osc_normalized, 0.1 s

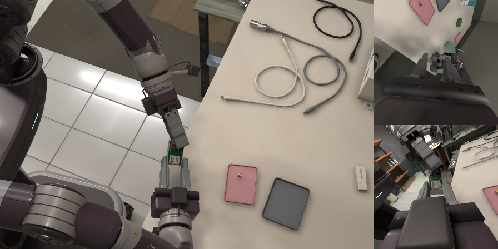R 502 49 145, -29 95 -9, 92 26 -30, 34. L 500 100 168, 49 -60 -63, 39 -50 77, 40. Camera 686 -344 1123, -17 45 -88, 96 27 -5

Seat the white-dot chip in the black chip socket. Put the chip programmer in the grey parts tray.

[0.000, -0.003, -0.006, -0.014, 0.005, -0.013, 0.49, -0.048, 0.042, 0.052, 0.000, 0.000, 0.000, 0.15]
